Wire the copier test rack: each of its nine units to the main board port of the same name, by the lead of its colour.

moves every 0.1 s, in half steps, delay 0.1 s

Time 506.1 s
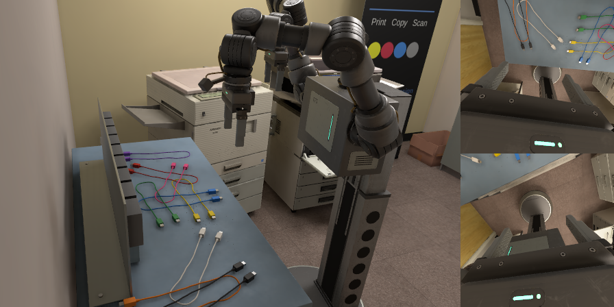C525 R538588585500600500475500597110e546519653 L502593472500600500475500597110e565532480

hold
R500496500 L500496500
R500486500e500486500 L500486500e500486500
R500472500e498470500 L500470500e500470498
R500456500e498456500 L500456500e500456498
R502446500e504452500 L502446500e498452506
R502442500e508450500 L502442500e498450512
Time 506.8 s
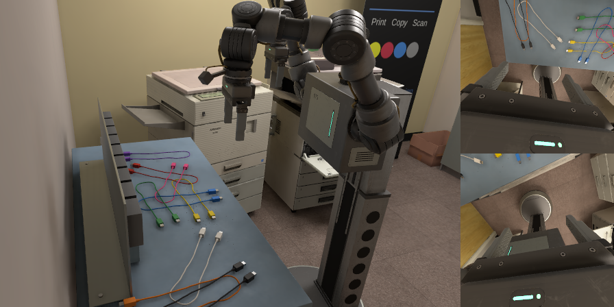C525 R538581585500600500475500597110e546511653 L502586472500600500475500597110e565524481

R500450502e506452500 L500448502e498452508
R500456502e500454500 L500456502e500456500
R500456500e498456500 L498456500e500456498
R500452498e500454500 L500454498e500454502
R500454500e500456500 L500454498e500456502
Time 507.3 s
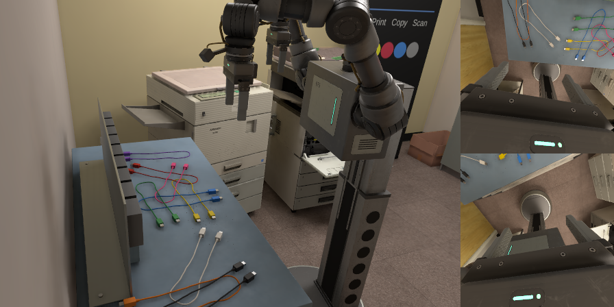C525 R538569585500600500475500597110e547499653 L502574472500600500475500597110e564513482

R500456500e500456500 L502456500e500456498
R502458500e500456500 L500456502e500456498
R500458500e500456500 L500458502e500456498
R500458500e498456500 L500456500e500456498
R500464500e492460500 L500464500e502458490
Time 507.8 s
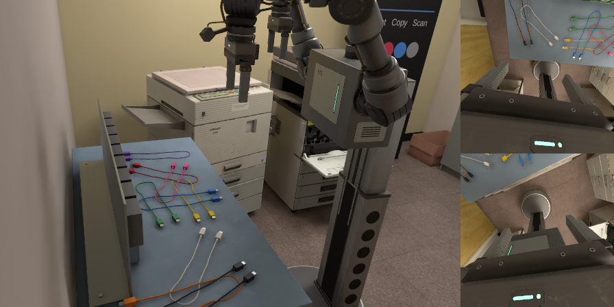C525 R538557585500600500475500597110e547488653 L502563472500600500475500597110e564502481

R500476500e490468502 L500476500e504468488
hold
hold
hold
L500498500
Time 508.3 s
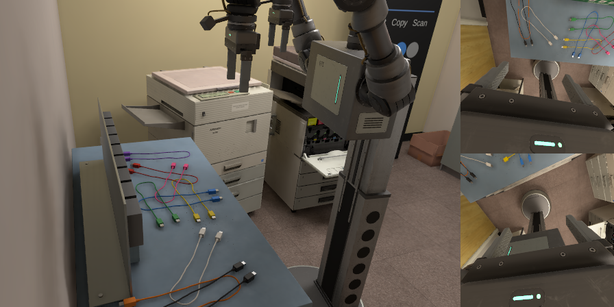C525 R538554585500600500475500597110e545484653 L502559472500600500476500597110e565497480

hold
hold
B499500494
B498500483
B497500467
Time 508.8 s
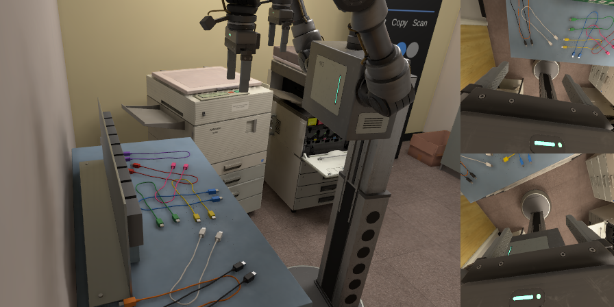C525 R539554585500600500476500597110e547484654 L501559473500600500476500597110e563497481

L498498506 B495500453
R500500508 B493500441
B492500431
L502498506 B492501425
B492501421
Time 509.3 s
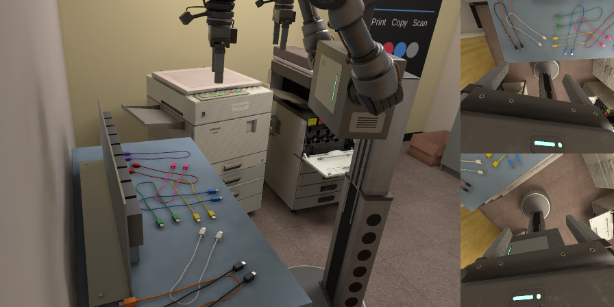C525 R544554601500600500495500600110e567484668 L485559498500600500495500600110e547498495

R502498500 B492501422
B492501425
B492501430
B493500439
L502498498 B494500450
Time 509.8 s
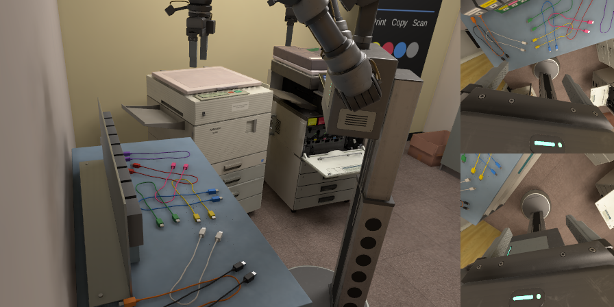C525 R555554619500600500520500598110e591484677 L473559533500600500520500598110e533498513

B496500464
R498500494 L498500494 B498500479
B502500492
L496502492 B511500500
B525500501
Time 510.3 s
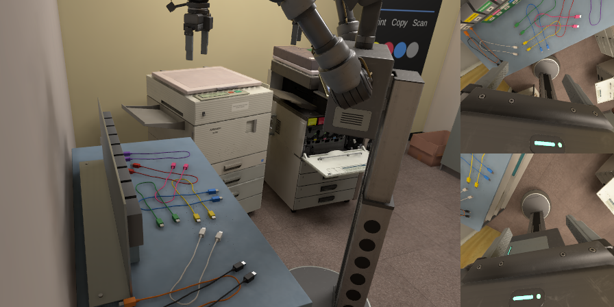C525 R562553626500600500531500595110e602484680 L471558550500600500531500595110e527498524

B540500500
L488506508 B551500500
B559500500
B562500500
B562500499
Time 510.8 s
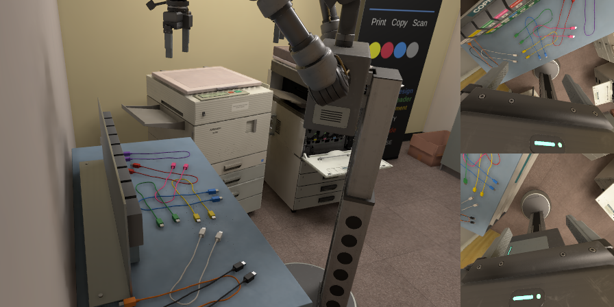C525 R538554634500600500531500595110e578484688 L448559557500600500531500595110e502497531

B557500499
B548500499
R506498498 B534500500
B520500500
B507500502
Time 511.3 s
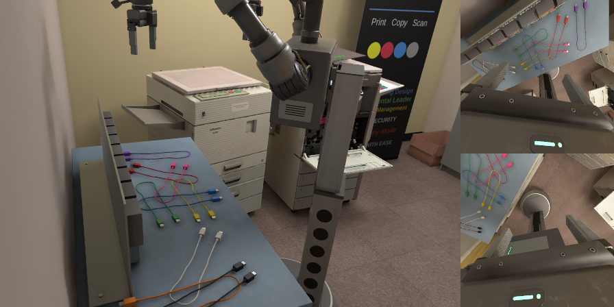C525 R514554641501600500531500595110e557484695 L423559565501600500531500595110e481497538

B500500510
B499500523
B500500538
L494502494 B500500549
R488502496 B500500559
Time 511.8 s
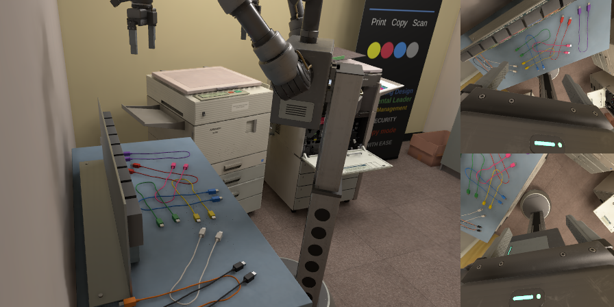C525 R513553636500600500524500597110e548484692 L428558554500600500524500597110e487497529

B500500567
B500500575
L508496496 B500500579
B500500582
B500500581
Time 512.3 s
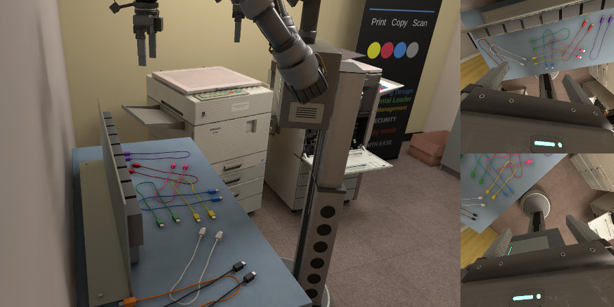C525 R503553618500600500498500600110e523484680 L442558516500600500498500600110e508497507

B500500579
L498502502 B500500574
B500500569
B500500560
B500500548
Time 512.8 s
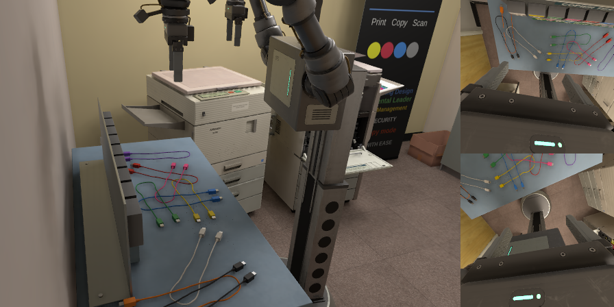C525 R500554597500600500472500596110e503484663 L468559483500600500472500596110e532497491

L500498504 B500500537
B500500524
L494500506 B500500511
R496500506
R498500504
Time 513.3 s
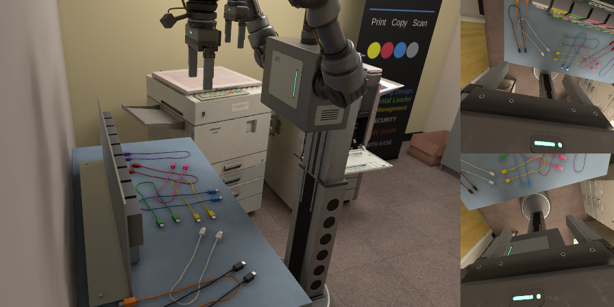C525 R500553589500600500463500593110e498484657 L479559472500600500463500593110e540497488

hold
hold
hold
hold
hold
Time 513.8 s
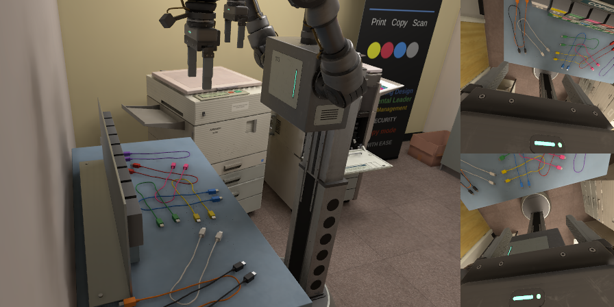C525 R500553589500600500463500593110e498484658 L479559473500600500463500593110e540497489

hold
hold
R488504500498504500500
R456518499494514500500
R406542502488530498500
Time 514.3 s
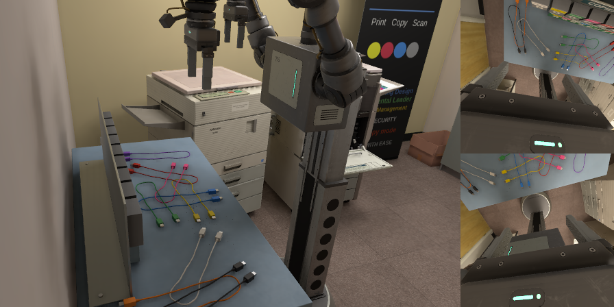C525 R499554589500600499465501594110e496485658 L479559473500600500463500593110e540497489

R354574512486548498500
R317610537488560500500
R301644569494570502500
R314670601500572504500
R348680622508566508500
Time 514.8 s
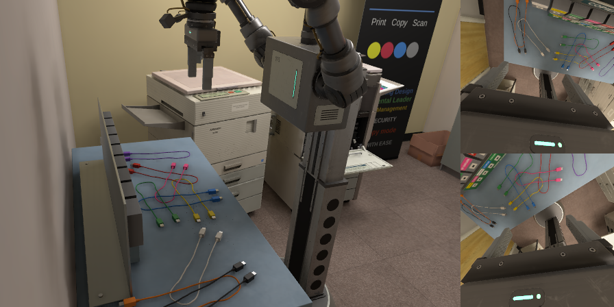C525 R460579598498600491510509599110e472505668 L478559473500600500463500593110e540497489

R388670632514556508500
R430638617516544508500
R461590583514528506500
R485544542508514504500
R496510512
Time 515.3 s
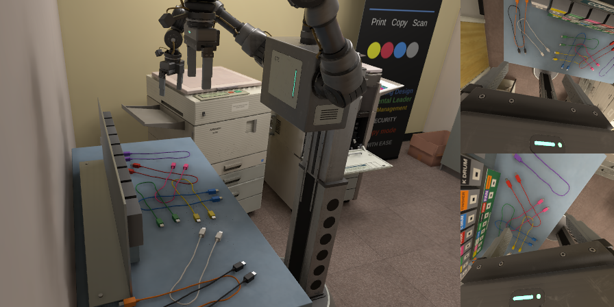C525 R438613625493600504547500588110e461523677 L479559473500600500463500593110e540497489

hold
hold
hold
hold
L502510498500502498500
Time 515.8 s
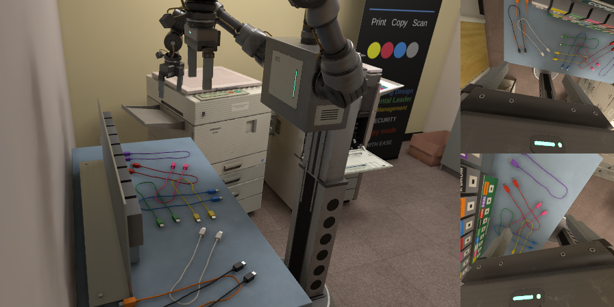C525 R438613625492600504548500588110e461523677 L479559473500600500463500593110e540497489

L510532490500508496500
L520562480498516492500
L528588474498524490500
L534610475500532490500
L538622483500540492500
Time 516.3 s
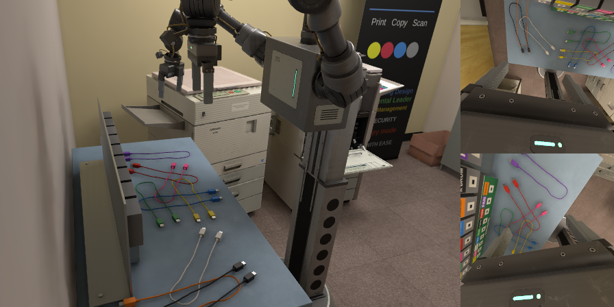C525 R438613625492600504547500588110e461523677 L483572469506600498475503597110e542503478

L540626493500544498500e529560410
L540622507502544504500e535568409
L540612519506542510500e541570413
L536594527506538514500e543564427
L531576532506532518500e543558437
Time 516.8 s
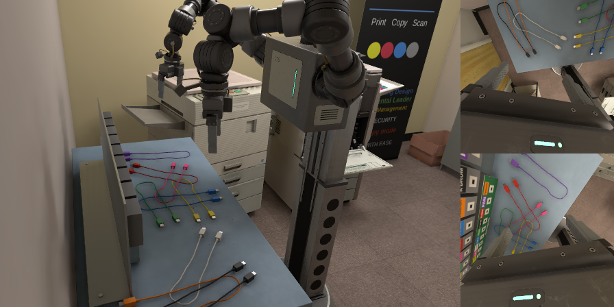C525 R438613625492600504547500588110e461523677 L492602470503600498511501599110e550519457

L525558532506526518500e539550449
L518538528504518514500e531538463
L512520518504512508500
L504508508
hold
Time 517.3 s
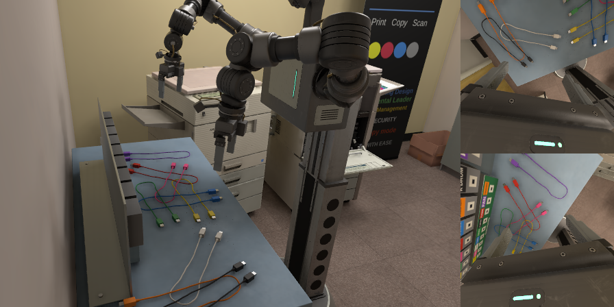C525 R438613625492600504547500588110e461523677 L497613476492600502529500596110e557527449

hold
hold
hold
R502508486500514500500
R504518470500530500500
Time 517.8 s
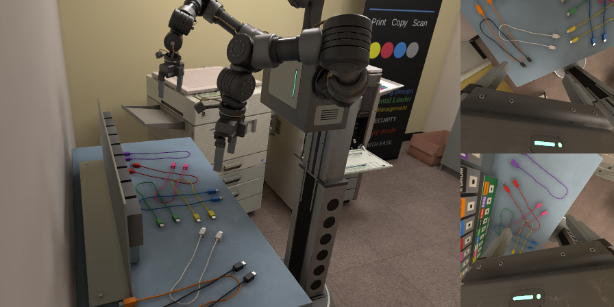C525 R438613624492600504550500587110e461523676 L497613476492600503529500596110e557527449

R503530450500548500500
R503538436500562500500
R505542428500570498500
R507544426500572498500 L500500500
R507542426498574500500e477530422
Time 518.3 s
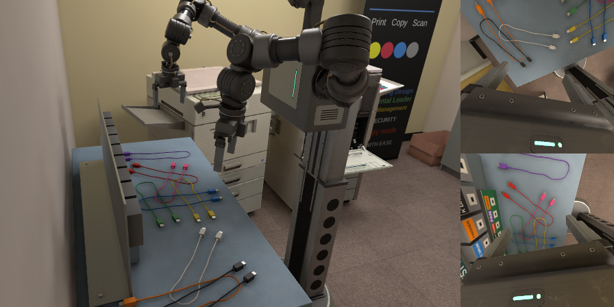C525 R439623609496600508586499550110e454529659 L497613476492600503529500596110e557527449

R507544428498574502500e481532424
R507542428498574502500
R507544426500574500500
R505544426500574498500
R505544426500574498500
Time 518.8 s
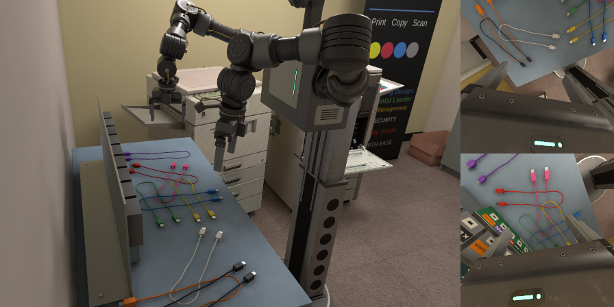C525 R441634591502600508599499489110e449539640 L497613476492600503529500596110e557527449

R505544426500576498500
R507544426502576498460
R507544426502574496460
R507542426502572494460
R505542426500572492460
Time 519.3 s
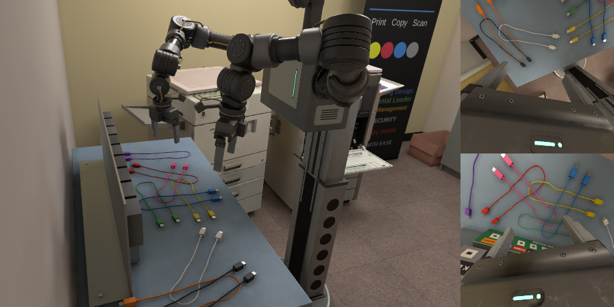C525 R442644572510599507573497431085e449553623 L497613476492600503529500596110e557527449

R505544426498574492460
R507544428498574490462
R507542430496572490500
R505544428494572488500
R505544426494572488500
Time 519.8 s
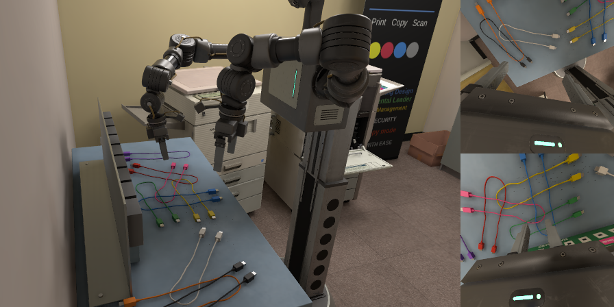C525 R443655554520598495517491402032e452568612 L497613476492600503529500596110e557527449

R505542426492572488500
R505542426488572490500
R505544426486574490500
R505542428486572492500
R505542426484572494500
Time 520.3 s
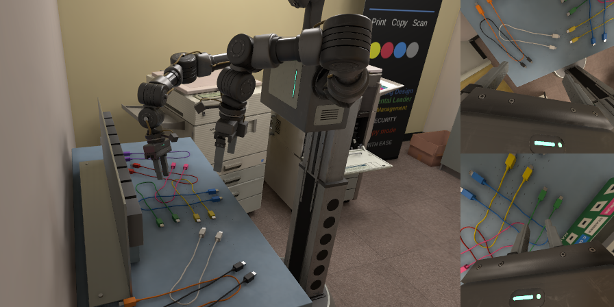C525 R445666535519594473455484412032e454584608 L497613476492600503529500596110e557527449

R505544426482570496500
R505552430484566498500
R503558438486560500500
R503558456490542502500
R502550478492522502500e516538494
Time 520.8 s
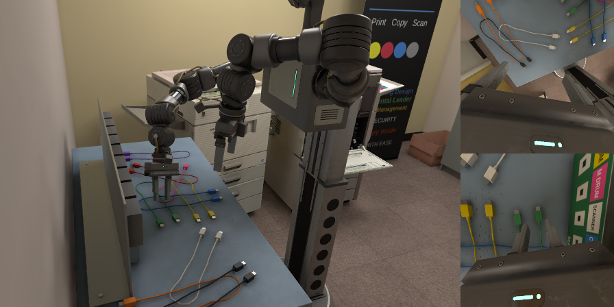C525 R446680519502590456417477449032e460601607 L497613476492600503529500596110e557527449

R500532492
hold
R500500500
hold
hold
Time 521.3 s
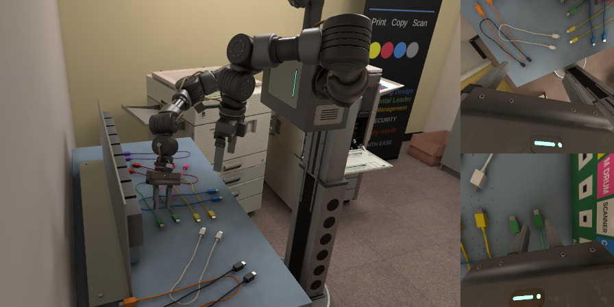C525 R446684518500589454416475452032e461603607 L497613476492600503529500596110e557527449

hold
R500514492500500500495
R498530486500498498500
R498544484
R494542486498498500500
R494538490
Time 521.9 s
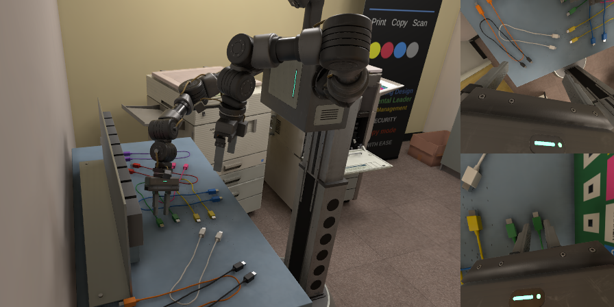C525 R445691515501589454416476451027e466606600 L497613476492600503529500596110e557527449

R494530494
R496518498
hold
hold
hold
R500500500500500500473
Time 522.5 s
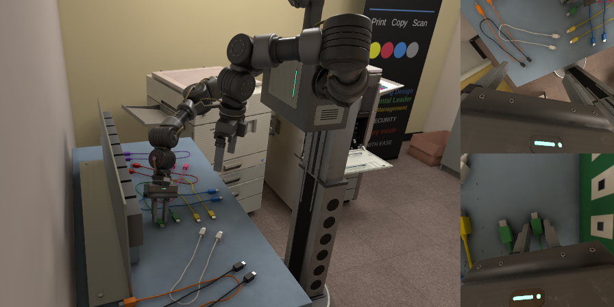C525 R444695515501589454416476451027e469608597 L497613476492600503529500596110e557527449

hold
hold
hold
hold
hold
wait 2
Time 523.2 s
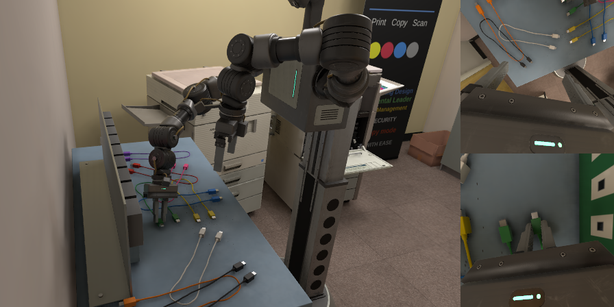C525 R444695515501589454416476451017e469608597 L497613476492600503529500596110e557527449

R504478506
R508452512500502498500
R510424524504510498500
R515416534510522498500
R515422540516536496500
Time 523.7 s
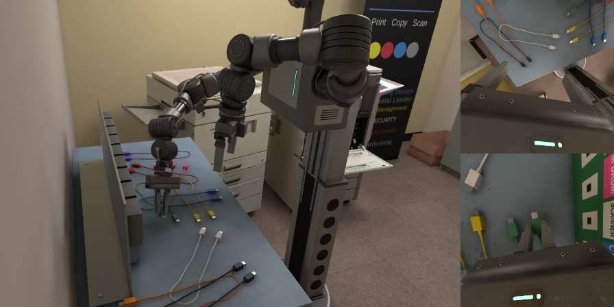C525 R446683519499590456413477457017e461603607 L497613476492600503529500596110e557527449

R515438542522550494500e484464502
R511456542526558490500e498466478
R509466542528560488500e507470466
R507478542524562486500e507470468
R503484542520566484500e504462474
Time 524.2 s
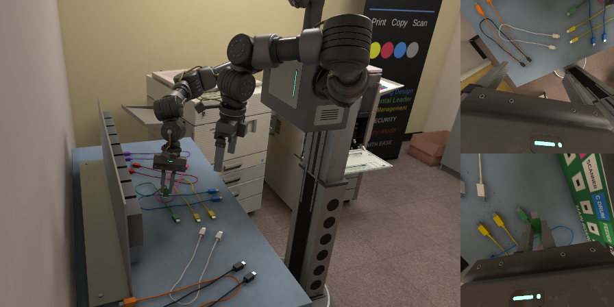C525 R449671529491597477401490498017e459596604 L497613476492600503529500596110e557527449

R495490542512568484500e494460488
R487494540506568486500e488466506
R481504536498568492500e480470524
R473512534492568498500e479488536
R466520531486566504500e481512544
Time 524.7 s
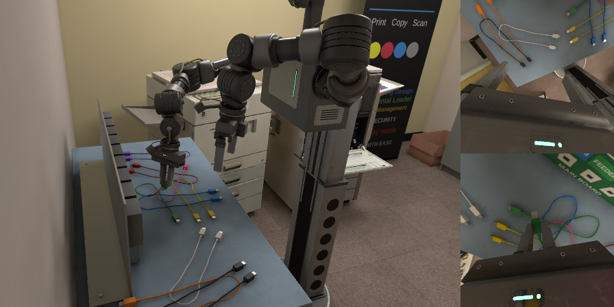C525 R445671538489598485415499553017e456588606 L497613476492600503529500596110e557527449

R458524527482566510500e487532544
R452530521482562516500e495536532
R444534515484560518500e504544516
R434540505488552516500
R428542495492540514500
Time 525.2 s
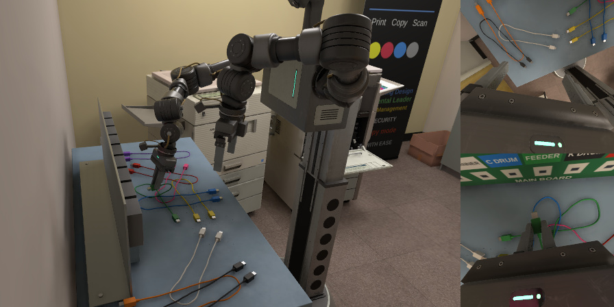C525 R434678543471594483451501587017e455595613 L497613476492600503529500596110e557527449

R436534487496522510500
R450526485
R474512488
R492504496500500500500
R500498500
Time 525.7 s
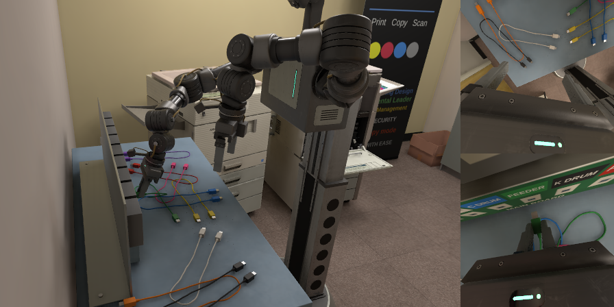C525 R422685540464592485463501593017e459600608 L497613476492600503529500596110e557527449

hold
hold
R484498494
R470496490
R468494491500500498500
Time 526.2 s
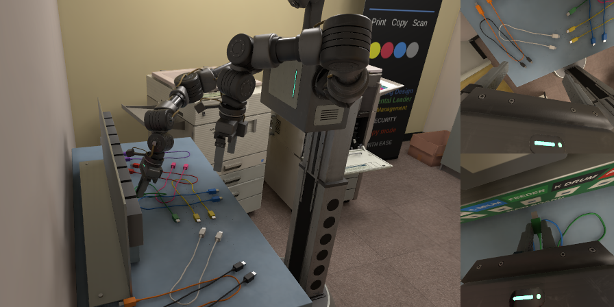C525 R419684539464592485464501593017e460599605 L497613476492600503529500596110e557527449

R478496492
R482498492
R484500492500500502500
R478500492498500504500
R474500490498500506500
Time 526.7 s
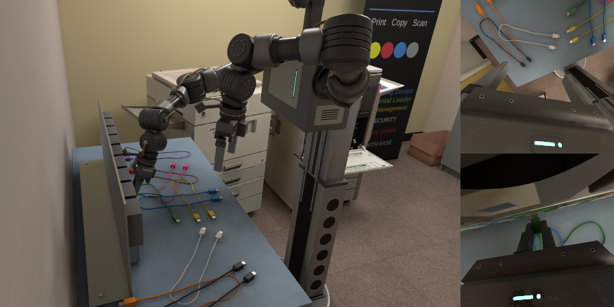C525 R415684538465592485463501593017e462598601 L498613476492600503529500596110e557527449

R478500492498500506500
hold
L494502498500500500500
hold
L496502498
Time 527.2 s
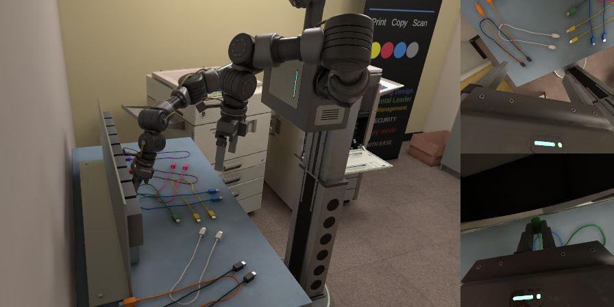C525 R414684537464592485463500593017e463598599 L498613477492600503529500596110e557527449

hold
R492498498498500502500
R498500502500500500500
R502500502500502498500
hold
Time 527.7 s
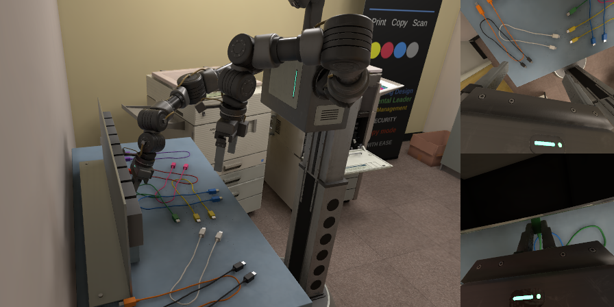C525 R414684537464592485463501593017e462598600 L497613476492600503529500596110e557527449

hold
R502500502500500500500
hold
hold
R502500502500500500515
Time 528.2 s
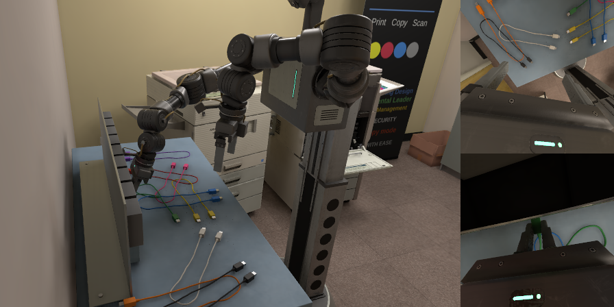C525 R414684537464592485463501593017e462598601 L497613476492600503529500596110e557527449

hold
hold
hold
R502496502 L498502502
R514478506 L486516516500506502500
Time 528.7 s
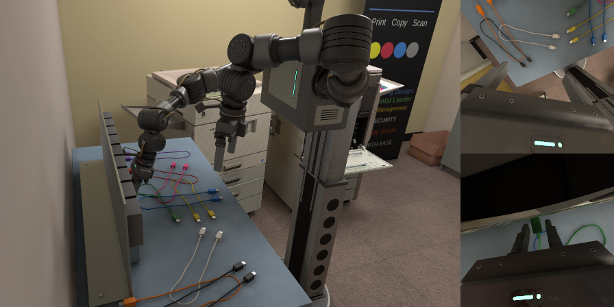C525 R414684537464592485463501593032e462598601 L497613476492600503529500596110e557527449

R526454514 L471536536500514504500
R536430529500494498500e455460559 L453558559502522506500
R541418547502490496500 L441572575504528508460
R543412571504480496500 L433584583504532510460
R541410587504474496500e450444607 L429588587504532512460e409552533
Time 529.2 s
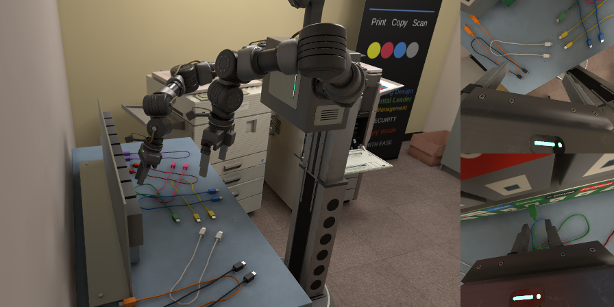C525 R423667546466593483457501590032e452590617 L486628490488599507547500588100e541535453

R538410597504468494500e454412611 L429586587506532512460e411556539
R540410603504468494500e464386609 L429586589506534510460e415562541
R540414605506468492500e476386604 L433582583508532510461e423566543
R538416605508470492500e490394602 L439578575506530508500
R532416609508474492500e500404608 L451562559506524508500
